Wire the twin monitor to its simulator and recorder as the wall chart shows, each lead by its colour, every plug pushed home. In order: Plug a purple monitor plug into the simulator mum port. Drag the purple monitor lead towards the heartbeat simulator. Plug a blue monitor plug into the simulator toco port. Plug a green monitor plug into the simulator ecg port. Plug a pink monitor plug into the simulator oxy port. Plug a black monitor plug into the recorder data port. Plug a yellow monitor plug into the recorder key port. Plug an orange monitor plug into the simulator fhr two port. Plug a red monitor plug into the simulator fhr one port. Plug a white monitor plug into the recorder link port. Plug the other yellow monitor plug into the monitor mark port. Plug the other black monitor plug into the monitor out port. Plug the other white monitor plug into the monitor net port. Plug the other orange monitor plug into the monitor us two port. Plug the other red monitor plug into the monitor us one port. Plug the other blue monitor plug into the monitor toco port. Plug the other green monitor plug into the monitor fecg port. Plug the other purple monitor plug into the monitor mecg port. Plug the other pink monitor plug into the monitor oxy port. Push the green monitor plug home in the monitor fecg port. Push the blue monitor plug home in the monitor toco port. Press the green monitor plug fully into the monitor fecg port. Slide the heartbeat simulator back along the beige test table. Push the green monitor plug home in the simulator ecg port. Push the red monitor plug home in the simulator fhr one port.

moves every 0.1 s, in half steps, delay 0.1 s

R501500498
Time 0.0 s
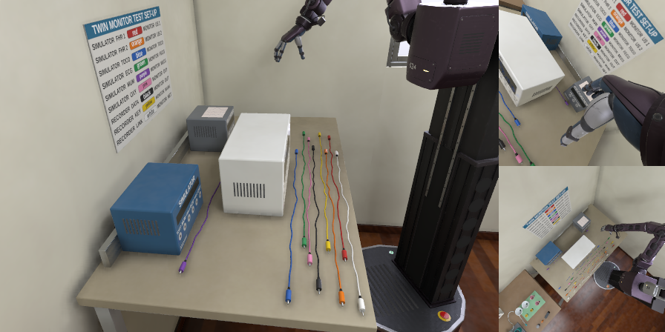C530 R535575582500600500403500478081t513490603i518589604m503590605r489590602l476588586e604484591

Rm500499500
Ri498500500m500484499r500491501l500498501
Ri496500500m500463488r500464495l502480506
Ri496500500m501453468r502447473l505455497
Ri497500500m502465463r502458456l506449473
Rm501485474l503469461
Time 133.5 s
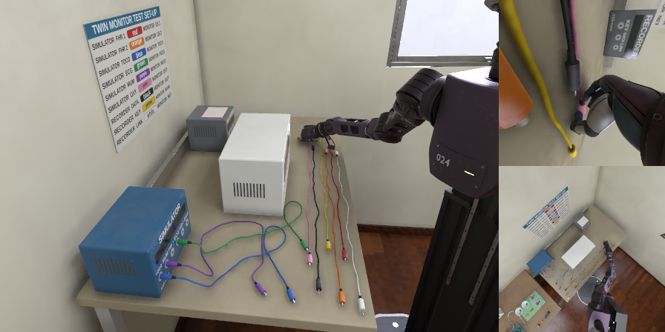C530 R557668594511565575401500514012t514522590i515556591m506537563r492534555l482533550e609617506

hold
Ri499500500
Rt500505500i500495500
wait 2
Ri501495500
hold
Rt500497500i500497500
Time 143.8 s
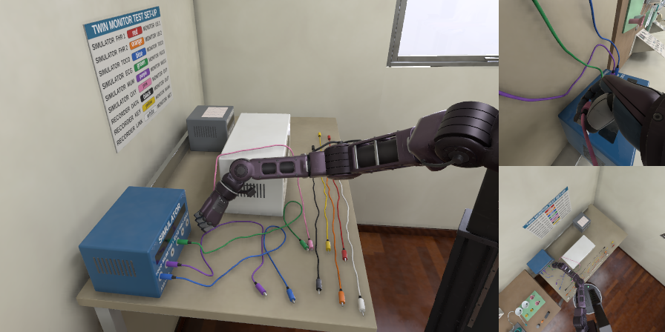C530 R458656439430564531486531406000t515534590i516541591m506538552r491536546l481535542e555610440

Ri504486488
Rt502511493i502493493m500500502r500500501l500500501
Rt500498499i499507499m500499506r500499503l501498504
Rt500487502i498517501m500499509r501498507l501497505
Rt500485500i498517501m500499506r500499505l501498505
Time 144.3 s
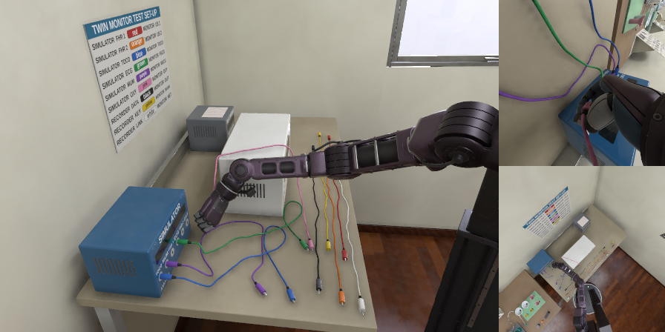C530 R458657439430564531486531406000t515530591i516547590m506537556r491535550l482533546e555610440

Rt499486500i498514501m499500504
R501498498t499491499i499505500m499500505r500500502l500500502
Rt500498500m500500503
Rt500502500i500499500r500500502l500500501
hold
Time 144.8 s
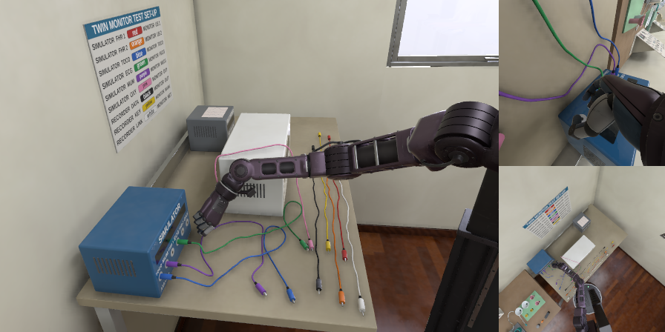C530 R458657439430564531486531406018t514518591i514560591m505537563r492534554l482533549e555610440

Rr500500501
hold
hold
hold
R506480492t500501500
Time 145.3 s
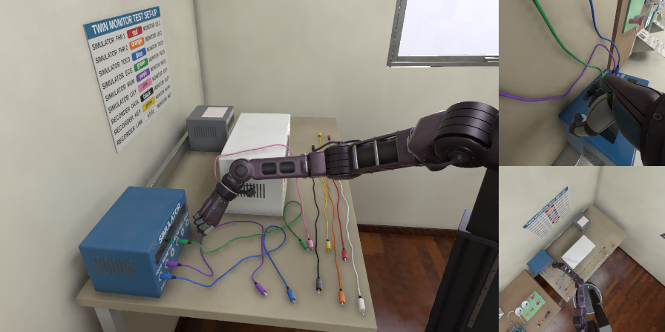C530 R458657439430564531486531406016t514519591i514559591m505537563r492534555l482533550e555610440

R512458484t500505499i501495499m500500499r500500499
R518436478t500503500i500497500r500500501
R523420477499502502500t501506498i501494498m500500499r500500499
R524402483493506503500t500499500i500500501m500500501r500500501
R525388493485510504500t500503499i500496499m500500499r500500499
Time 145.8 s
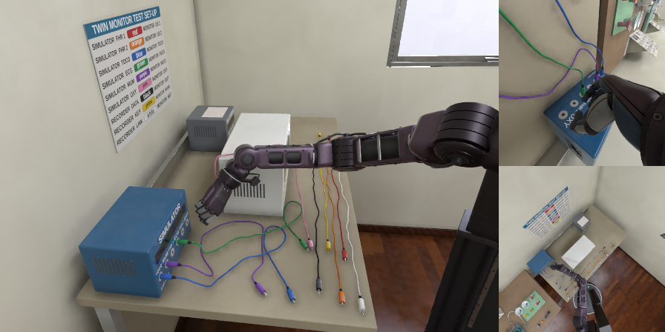C530 R462639435430564532484529406009t514524589i515554590m505537562r492534555l482533550e561606446

R523380509478514507500t500498501i500503501m500500501r500500501
R526378526476516510500i500502501
R535392554475518511500
R543412582479516509500
R547444600483514507500
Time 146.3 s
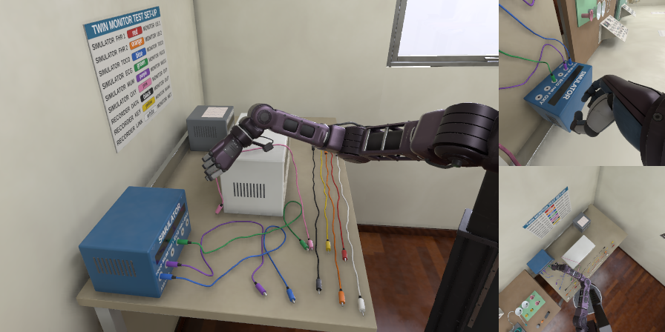C530 R471612446430565528470508405011t514523590i515556592m505537563r492534556l482533550e568603452

R546470604489510505500
R542486596495508504500
R534492580497506505500
R526496560
R518496540499502502500
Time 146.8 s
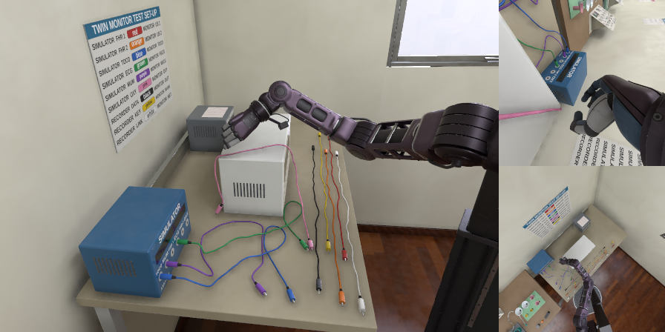C530 R480607469429564528464501407012t514523590i515556592m505537563r492534556l482533550e573602454

R509496519500502500500
hold
hold
hold
hold
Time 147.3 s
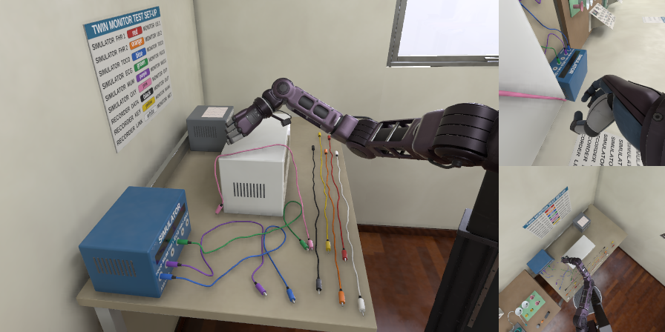C530 R481607472429564529463501407012t514523590i515556592m505537563r492534556l482533550e574602455

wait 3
R501514496i500499500
R502532497
R502542497499500502500
R502542497
R502536497
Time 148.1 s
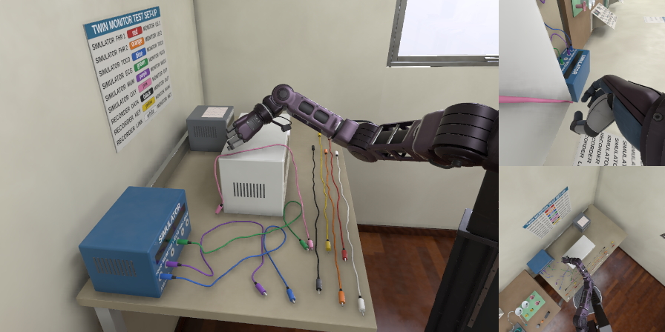C530 R481613472429564528463500407011t514523590i515556592m505537563r492534556l482533550e575606453

R501528496
R501516496
hold
R501502498t500501501
hold
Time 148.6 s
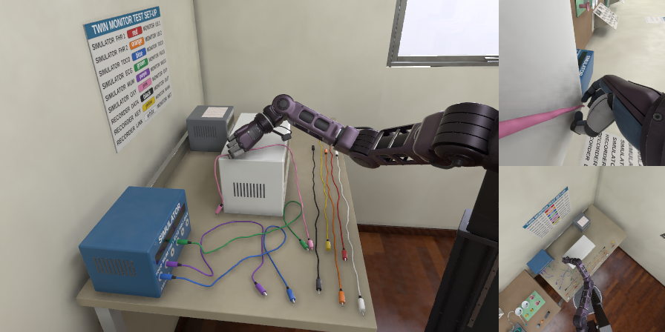C530 R481618471428564528463500407011t514523591i514556592m505537563r492534556l482533550e575608452

Rt501505500i501495500
hold
Ri501494500
Ri501494499
Rt500501500i501494499
Rt500501500i501494499
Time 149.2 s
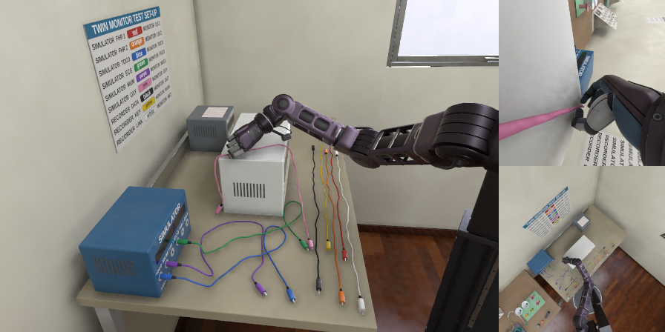C530 R481618471428564528463499407004t515528590i515552592m505537563r492534556l482533550e575608452

Rt500497500i501494499
Rt500496500i501494499
Ri501494499
Ri501494499
Ri501494499
Ri501494498
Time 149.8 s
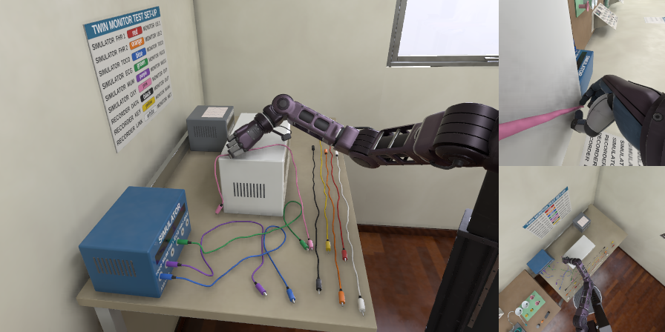C530 R481618471428564528463499407005t515524590i515547593m505537563r492534556l482533550e575608452

Rt500506498i501493496m500500499r500500499
Rt501512495i502488492m500500497r500500497l500500498
Rt502516492i504484488l501500498
Rt502513494i503485490m500500497
Rm500500497r500500498l501501498
Rt501512495r500500498
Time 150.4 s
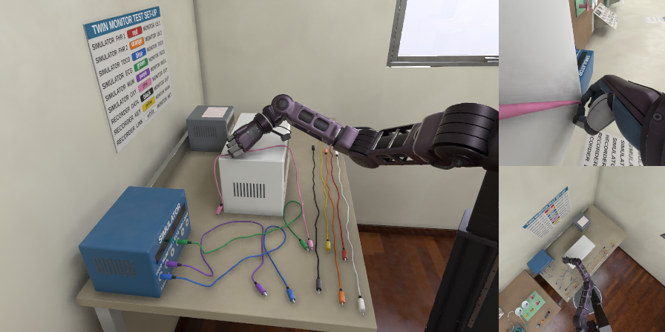C530 R481618471428564528463500407000t515532588i516544591m506537559r492534553l483533548e575608452

R503500500t502513494i504485490m500500497r500500498l500500498
R501484498500500497500t502513493i504484489r500500498l500500498
R502464494m500500497r500500498
R503444482t502512493i504485489r500500498l500500498
R508436469t501508496i502489493m500500498r500501498l500501498
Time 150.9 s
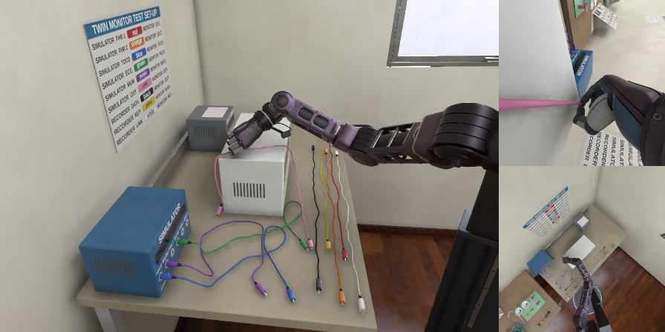C530 R481614471429565528463500407000t515532589i516543592m506537555r492534550l482533545e575605453

R515440447t501506497i502491494m500501498r500501498
R521448432e521494508
R524454424t501508497i502489493r500501499l500501500
R522462427t501510495i502488491
R517470441t501512494i503487490
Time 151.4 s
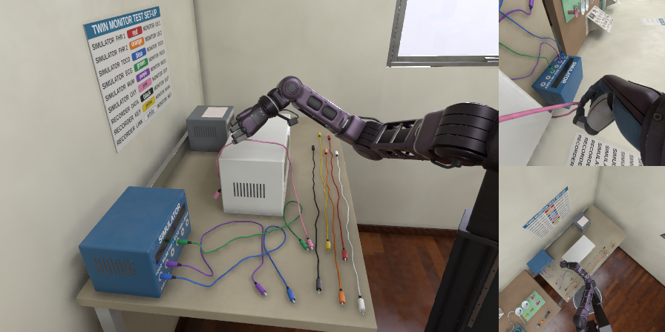C530 R486600456429565528463500407000t515531590i516543592m506538553r492535547l482535543e579603455

R512478459t502513493i503485489r499501499
R506488477t502515492i503484487
Rt501511495i502488491
Rt501507497i502491494
hold
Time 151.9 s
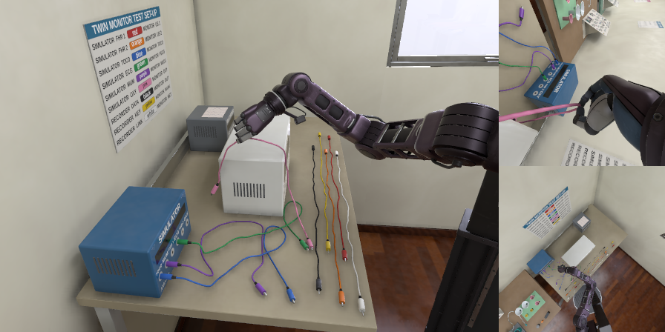C530 R488596449429565528463500407000t515531590i516543592m506538553r491536547l482535543e580603455

hold
hold
hold
hold
R499498480
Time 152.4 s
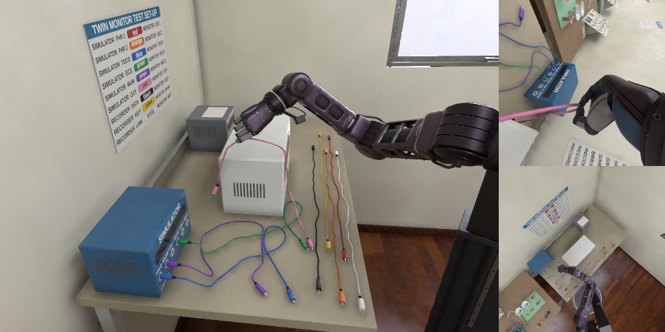C530 R488596449429565528463500407000t515531590i516543593m506538553r491536547l482535543e580603455

R501498461
R501498440
R503498426
R515498420
R533500423
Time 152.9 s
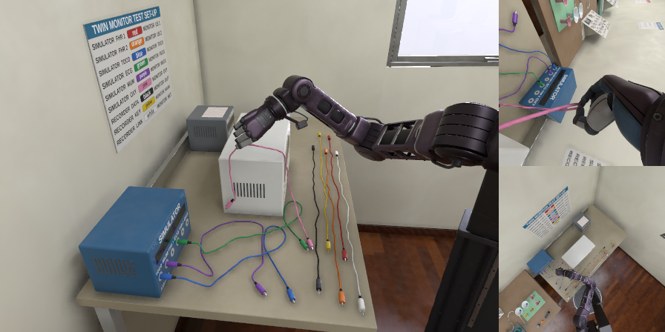C530 R488596437429565528463500407000t515531590i516543593m506538553r491536547l482535543e579605455

R557504437
R575506453t501508496i502490493
R586510468t501510495i502489491e570514501
R584516479t501511494i503487490e579512500
R557534492t502513493i503486489
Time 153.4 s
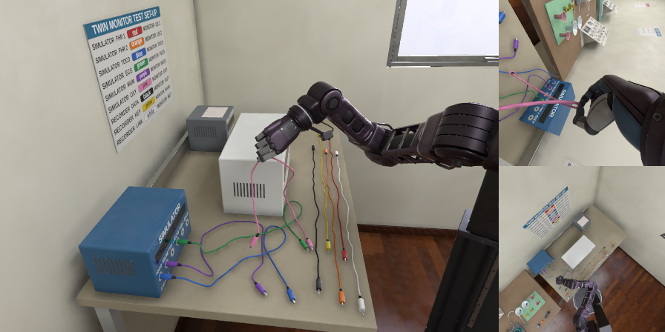C530 R506598424429564528463500407000t515531590i516543592m506538553r491536547l482535543e593609454

R523552502t502514492i503485487
R490560507t501513493i503486489
R473554510t501508496i502490493
R473542508
R479528505t501510496i502489492
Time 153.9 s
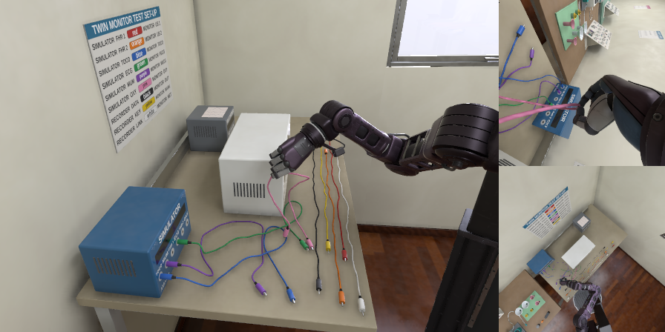C530 R507611426429565528463500407000t515531590i516543592m506538553r491536547l482535543e599615450

R490514500t501509496i502490492
Rt501507497i502491494
hold
hold
R501500498
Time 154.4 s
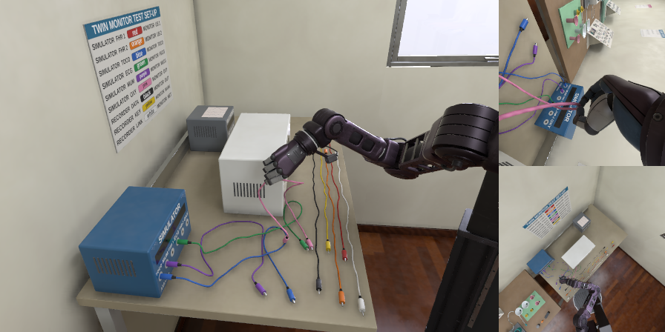C530 R505613427429565528463500407000t515531590i516543592m506538553r491536547l482535543e599616449

hold
R496490495502500501500
R485476490
R469462485
R452454481
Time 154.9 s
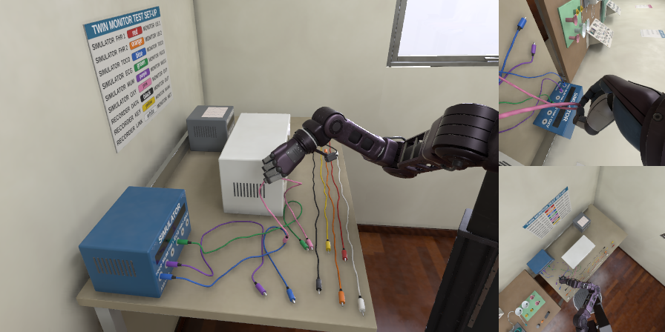C530 R503610426429564528463500407000t515531590i516543592m506538553r491536547l482535543e593614451

R434460475
R418478471
R406492470502500501500t501508496i502490493
R403500468t501510495i502489491
R403502468t501511494i503487490
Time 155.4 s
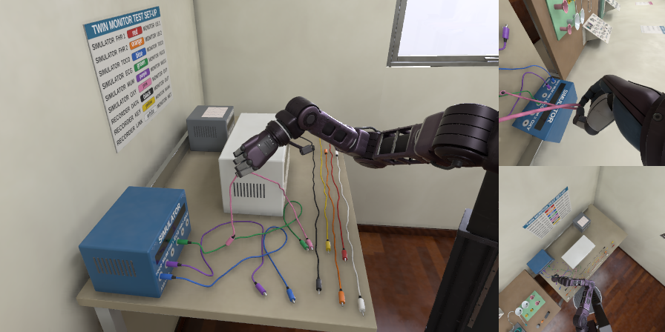C530 R483604420429564528463501407000t515531590i516543592m506538553r491536547l482535543e571607451

R404504469t502513493i503486489
R412508472t502514492i503485487
R430518477t502516491i504484486
R460532487
R500546497
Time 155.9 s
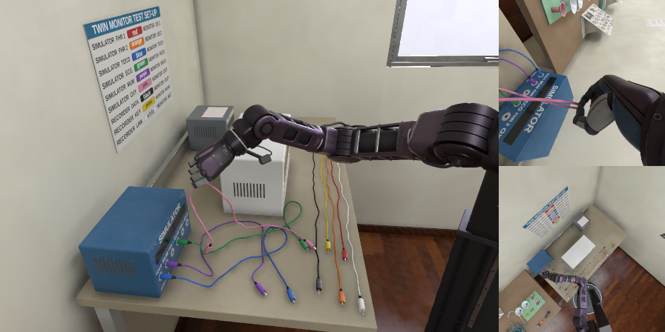C530 R461607413429564529463501407000t515531589i516542592m506538553r491536547l482535543e556602446

R528554505
R542554510t502511494i503487490
R548552512t501507497i502491494
R554550514
R560548516
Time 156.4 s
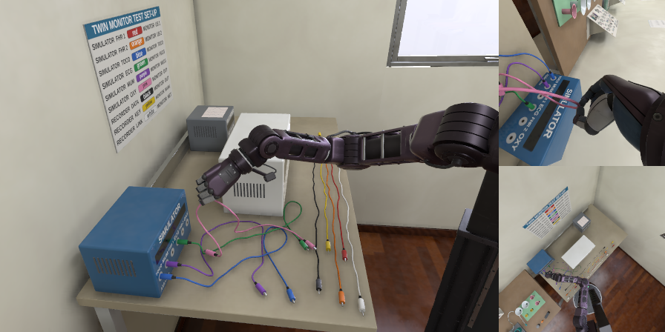C530 R469620416428564529463500407000t515531590i516542592m506538553r491536547l482535543e568610448

R564546516
R564542516
R564544516
R564544516
R564544516
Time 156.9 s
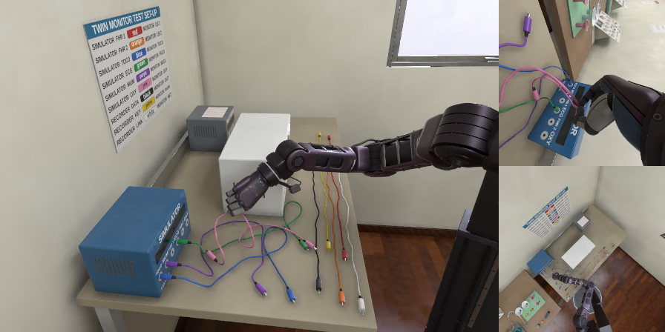C530 R486632421428564529463500407000t515531590i516543592m506538553r491536547l482535543e588616449

R564542516
R566540517
R565540519e573500490
R565540519e572510478
R565540519e570512474
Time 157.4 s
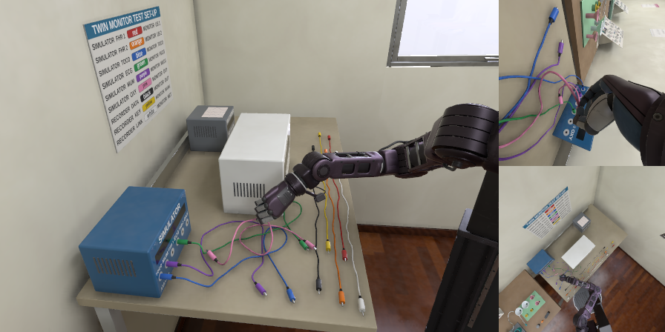C530 R503643426428564529463500407000t515531590i516543592m506538553r491536547l482535543e608617447

R566540517e568500480
R563538518
R561536518
R554532517
R542526513
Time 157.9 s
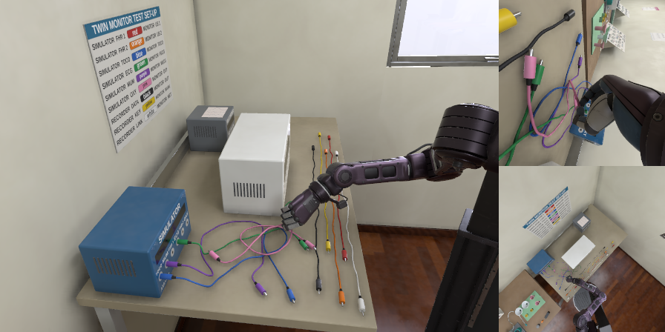C530 R519653432428564529463500407000t515531590i516543592m506538553r491536547l482535543e624614443

R527516507
R512506501
hold
hold
hold
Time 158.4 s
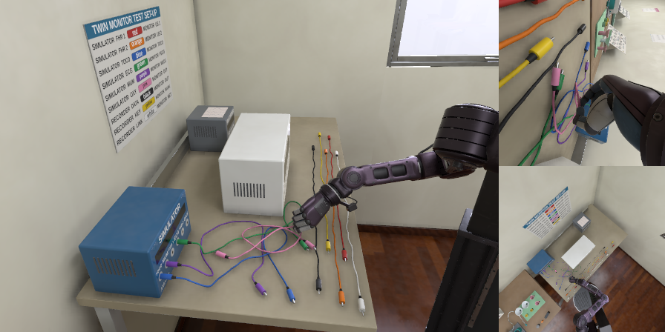C530 R524656433429564529463501407000t515531590i516543592m506538553r491536547l482535543e627613442

Rt501505498i502494495m500500501r500500501
Rt500497501i500504498m500500503l500500502
Rt499488501i498517499m500499507r500498504l501497504
Rt499486501i498519499m500499508r500498507l501497505
Rt499488500i498516500l501499505
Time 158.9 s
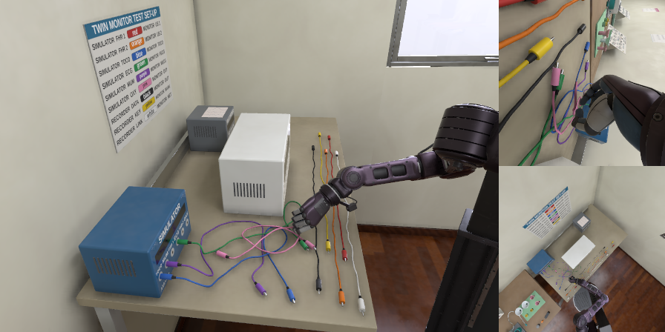C530 R524656433429564529463501407013t514522591i514556591m506537559r491534551l482533547e627613442

Rm499500503l500500503
Rr500500502
Rm500500501l500500501
R496498495t500499500
R491494489498500499500
R480476486
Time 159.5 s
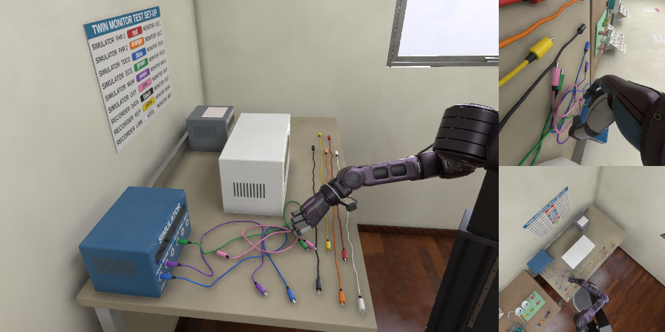C530 R523656433429564528463500407022t514515590i513564591m505536562r491534555l482533550e626614443

R474448489
R456438486501504498500e461504517
R432446474501506498500e431528507
R406468460500510500500e403552492
R389492453500514500500e383566475
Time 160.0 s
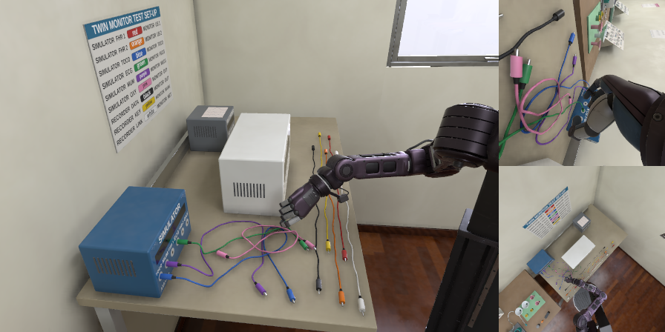C530 R511644428430565530461500408023t514515590i513564591m505536562r491534555l482533550e612618445

R384508452498516499500e376562461
R385514455498514499500e379550456
R400520468500510500500e396530463
R417526485e418512474
R435528498e439502486
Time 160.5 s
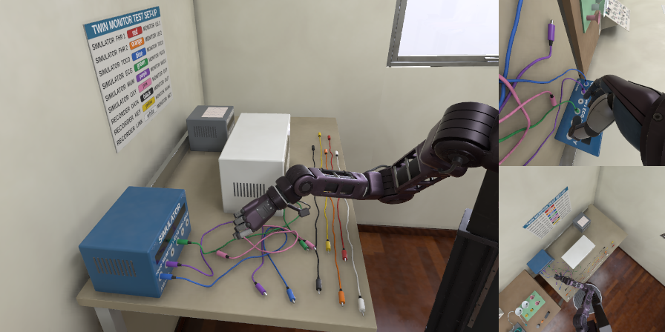C530 R483647419435566537451500413023t514515590i513564591m505536562r491534555l482533550e584629436

R452524502e457496492
R473516500
hold
R500502497
hold
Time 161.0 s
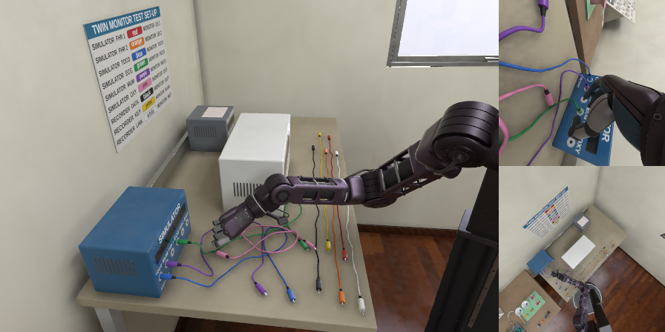C530 R474651419434566537451500413023t514515590i513564591m505536562r491534555l482533550e578628434

hold
R501500498
hold
R503500500
hold
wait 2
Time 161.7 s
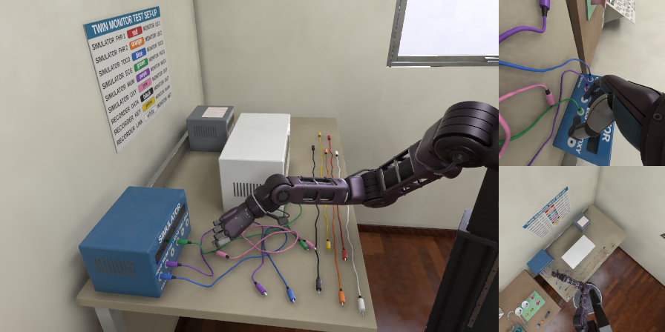C530 R474651420434566537451500413023t514515590i513564591m505536562r491534555l482533550e578628434

R500516497501502498500t500504500i500495500
R501532496
R501546496500504500500
R502552497t500503500i500496500
R502550497500504500500
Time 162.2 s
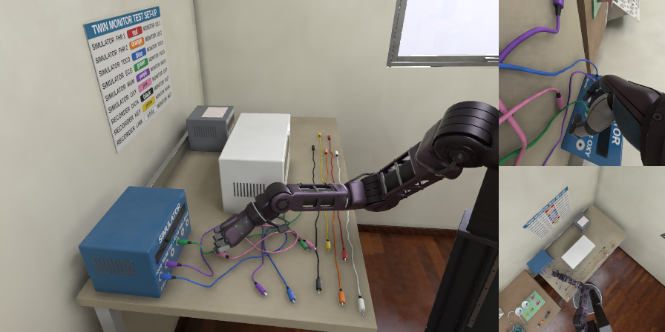C530 R474660419436566539449500414016t514519590i514559591m505536562r491534555l482533550e579631432

R502542497
R501532496
R501526498t501502499i501496499m500500499r500500499l500500499
R501516498t501502500i500500501m499500500r501500500l501500500
Rt501503499i501496499m500500499l500500499
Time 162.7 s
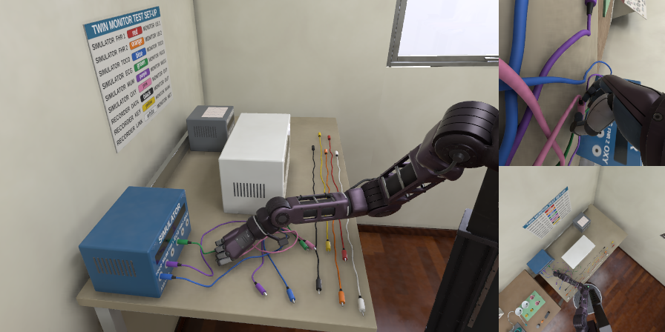C530 R474668419436566539448500415011t514522590i515555591m505536562r492534555l482533550e579632430

Rt500500501i499502501m500500501r500500501l501500500
hold
Rt500504501i500496501l500500501
hold
Rt501504500
Rt501503500i501495500
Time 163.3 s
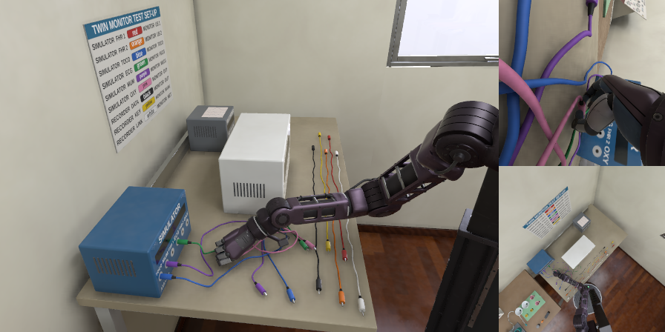C530 R474668419436566539448500415005t514527591i515552592m505536563r492534556l482533550e579632430

Ri501495500
Ri501495500
Rt501504497i501493496m500500499r500500499l500500499
Rt502512492i503487491m500500497r500500497l501500498
R502500501t503518488i504482486
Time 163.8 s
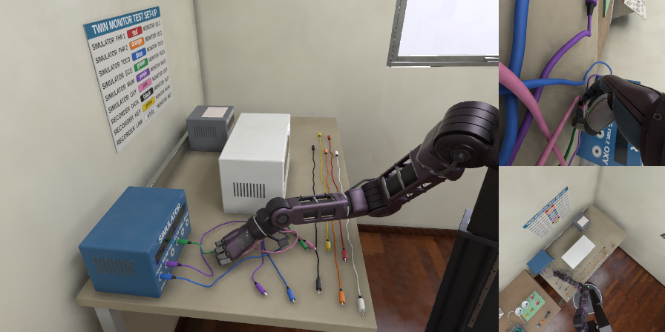C530 R474668419436566539448500415003t514528590i515549591m505536562r492534555l482533549e579632430

R503484500i504483488m500500497l501500498
R501466498t502520488i504481487m500500497r500500498l501500498e502500501
R500442497t501516492i503485491r500500498
R500428500t500511495i502489494m500500497r500500498l500500498
R496424509506494499500t501509496i502490495r500500498l500500498
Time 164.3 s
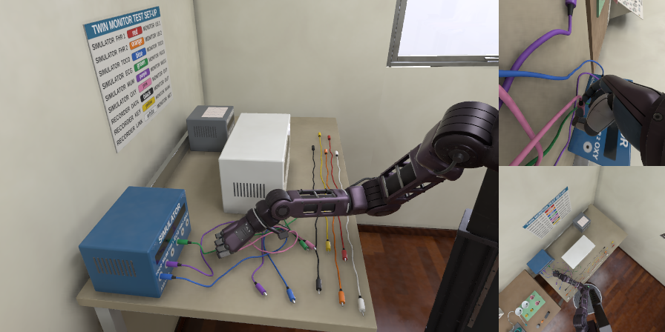C530 R474658419436566539448500415002t515528590i515549592m505536557r492534552l483533547e579631431

R489432522511486495500m500500497r500500498l500500498
R478462541519474491500r500500498l500500498e463434559
R470490560525464489500e451422559
R464508568529460486500t501510495i499490494m500501498r500501498l500501499
R463514567528462488500t502509495i499491494
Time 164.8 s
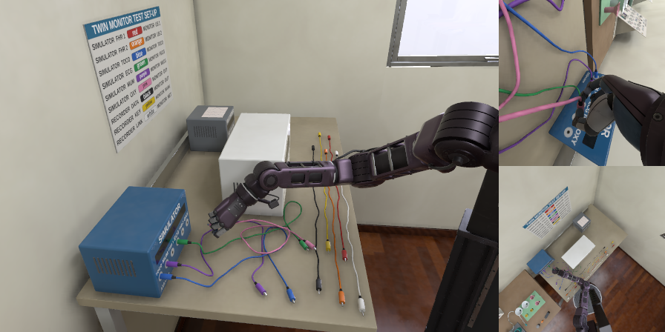C530 R468650431432565535471520406002t514528590i517548592m505537554r492534549l482533544e568614445

R460520550521472491500t502509496
R458528532513482495500t502511494i502489493r499501499l500501499
R465528515507492497500t502514493i503487492
R474524506t502516491i502486490
R487512501t502517490i503484488r500501499l500501500
